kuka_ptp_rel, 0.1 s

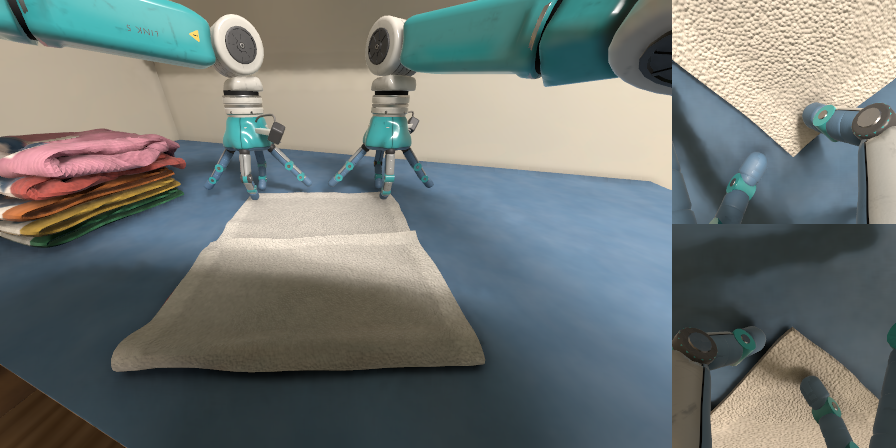R joints 82 4 -47 33 60 -94 -148, 580 -37 18, -4 0 -100, -99 -12 4, 37, tips 0 -25 123, 92 0 112, 0 25 123, -95 0 110. L joints 79 40 -74 71 -91 84 -127, 553 198 18, -5 -1 -100, -99 -13 5, 37, tips 0 25 123, 96 0 109, 0 -25 123, -92 0 112. Torso joints 372. Base. Head 6 31. Camera 167 9 185, 85 9 -52, 10 -99 0

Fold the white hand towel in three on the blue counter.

R: PTP_REL {A1 -0.10, A2 -0.09, A3 -0.04, A4 -0.15, A5 -0.06, A6 0.18, A7 -0.06}
R: GRIP(36.8)
L: PTP_REL {A1 -0.14, A2 -0.07, A3 -0.06, A4 -0.04, A5 -0.10, A6 -0.15, A7 0.00}
L: GRIP(36.5)
